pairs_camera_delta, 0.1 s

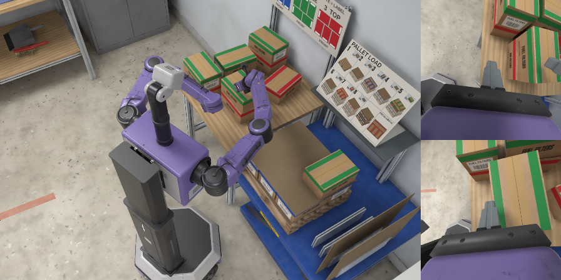R 138 -272 2026, -37 8 93, 83 -43 36, 0. L -5 -179 1962, -9 -6 99, 90 -44 6, 0. Base. Camera 1705, -2 -60 -80

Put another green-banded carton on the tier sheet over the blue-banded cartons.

R: position x=+3 y=+0 z=+3 rotation rx=-0.1 ry=-0.2 rz=+0.1 | L: position x=+3 y=-1 z=+2 rotation rx=-0.1 ry=-0.2 rz=+0.1 grip=+1 | base forward=+30 left=+0 turn_left=+0.0
